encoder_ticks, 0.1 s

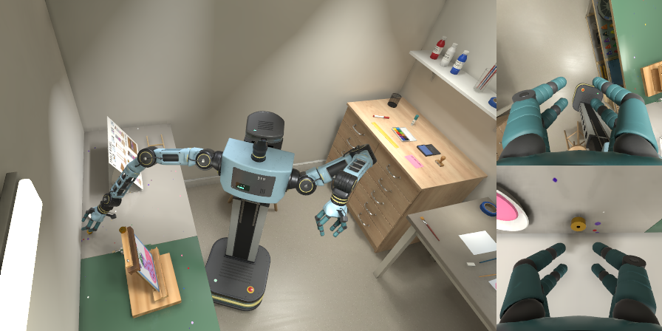R joints 36 85 -94 60 31 -12 17, 314 -790 74, 34 -58 -74, 86 51 0, 37, tips 18 -27 131, 19 27 131, -19 27 131, -19 -27 131. L joints 32 131 4 119 -46 86 -50, 339 335 552, 31 0 -95, 26 -96 9, 36, tips 19 26 131, 19 -26 131, -19 -26 131, -19 26 131. Torso joints 795. Base. Camera 1142 69 1589, -71 -7 -70, -21 97 12
2458,3016,976,2728,2400,1917,2246,37,18,-27,131,19,27,131,-19,27,131,-19,-27,131,2413,3537,2089,3406,1527,3032,1475,36,19,26,131,19,-26,131,-19,-26,131,-19,26,131,795,0,0,2048

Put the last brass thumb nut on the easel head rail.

2456,2900,924,2554,2484,1974,2205,37,18,-27,131,19,26,131,-19,27,131,-19,-27,131,2413,3536,2088,3406,1527,3032,1475,36,19,26,131,19,-27,131,-19,-26,132,-19,26,131,795,0,0,2048
